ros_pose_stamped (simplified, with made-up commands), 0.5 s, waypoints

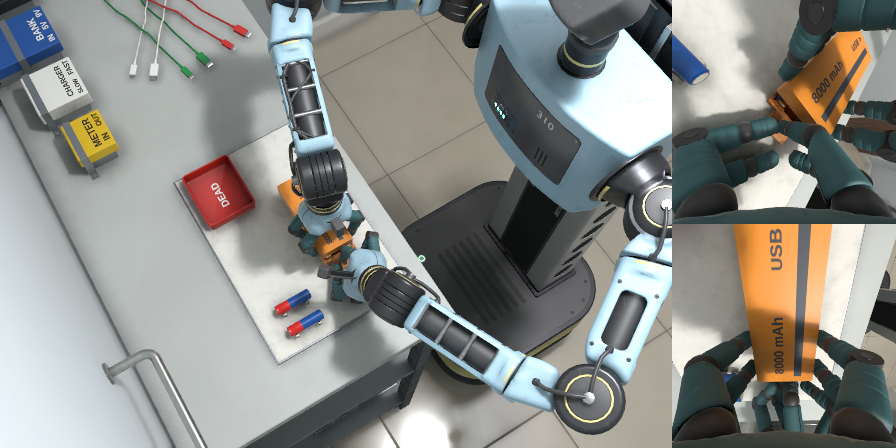R 430 -80 56, -1 2 -100, -100 1 1, 56, tips 19 -36 130, 19 37 131, -19 37 131, -19 -36 131. L 423 -30 26, 0 -66 -75, -63 -58 52, 0, tips 1 0 132, 19 -13 106, -19 -12 106, -19 12 105. Base. Camera 683 388 1340, -20 -34 -92, -85 52 -1
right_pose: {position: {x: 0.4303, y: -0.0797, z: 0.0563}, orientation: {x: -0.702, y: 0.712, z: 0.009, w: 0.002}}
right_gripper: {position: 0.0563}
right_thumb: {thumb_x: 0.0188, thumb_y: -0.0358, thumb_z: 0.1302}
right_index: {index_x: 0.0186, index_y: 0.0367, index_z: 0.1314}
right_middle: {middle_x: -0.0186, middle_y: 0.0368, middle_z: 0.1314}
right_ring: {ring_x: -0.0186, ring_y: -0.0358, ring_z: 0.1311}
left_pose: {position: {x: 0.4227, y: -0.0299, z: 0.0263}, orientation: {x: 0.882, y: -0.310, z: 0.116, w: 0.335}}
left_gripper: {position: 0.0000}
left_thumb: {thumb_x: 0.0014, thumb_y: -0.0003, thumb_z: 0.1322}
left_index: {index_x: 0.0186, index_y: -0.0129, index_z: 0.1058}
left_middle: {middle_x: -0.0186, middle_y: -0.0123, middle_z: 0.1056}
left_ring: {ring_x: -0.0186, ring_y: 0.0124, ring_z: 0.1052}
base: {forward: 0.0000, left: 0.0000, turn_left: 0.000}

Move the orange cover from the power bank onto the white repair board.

right_pose: {position: {x: 0.5288, y: -0.0825, z: 0.0351}, orientation: {x: -0.702, y: 0.712, z: 0.008, w: 0.000}}
right_gripper: {position: 0.0416}
right_thumb: {thumb_x: 0.0187, thumb_y: 0.0061, thumb_z: 0.1123}
right_index: {index_x: 0.0186, index_y: -0.0233, index_z: 0.0954}
right_middle: {middle_x: -0.0186, middle_y: -0.0232, middle_z: 0.0954}
right_ring: {ring_x: -0.0186, ring_y: 0.0232, ring_z: 0.0961}
left_pose: {position: {x: 0.4227, y: -0.0300, z: 0.0173}, orientation: {x: 0.884, y: -0.311, z: 0.113, w: 0.330}}
left_thumb: {thumb_x: 0.0020, thumb_y: -0.0071, thumb_z: 0.1295}
left_index: {index_x: 0.0186, index_y: -0.0131, index_z: 0.1058}
left_middle: {middle_x: -0.0186, middle_y: -0.0124, middle_z: 0.1055}
left_ring: {ring_x: -0.0186, ring_y: 0.0126, ring_z: 0.1055}
